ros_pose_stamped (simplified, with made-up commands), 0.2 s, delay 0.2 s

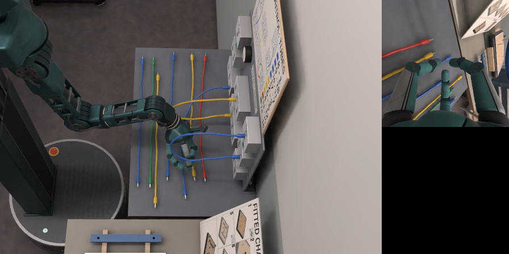R 521 -141 891, 25 -72 -65, -72 -58 38, 20, tips 0 -18 153, 16 9 152, -16 9 152. Base. Camera 426 -769 2428, 7 45 -89, 100 -3 6
pose: {position: {x: 0.5205, y: -0.1407, z: 0.8914}, orientation: {x: 0.849, y: -0.319, z: 0.267, w: 0.325}}
gripper: {position: 0.0199}
thumb: {thumb_x: 0.0000, thumb_y: -0.0181, thumb_z: 0.1525}
index: {index_x: 0.0159, index_y: 0.0092, index_z: 0.1523}
middle: {middle_x: -0.0159, middle_y: 0.0092, middle_z: 0.1521}
base: {forward: 0.0000, left: 0.0000, turn_left: 0.000}

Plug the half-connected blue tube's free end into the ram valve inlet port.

pose: {position: {x: 0.5151, y: -0.1641, z: 0.8780}, orientation: {x: 0.818, y: -0.365, z: 0.259, w: 0.361}}
gripper: {position: 0.0200}
thumb: {thumb_x: 0.0000, thumb_y: -0.0188, thumb_z: 0.1524}
index: {index_x: 0.0158, index_y: 0.0086, index_z: 0.1529}
middle: {middle_x: -0.0160, middle_y: 0.0088, middle_z: 0.1521}
base: {forward: 0.0001, left: 0.0000, turn_left: 0.000}
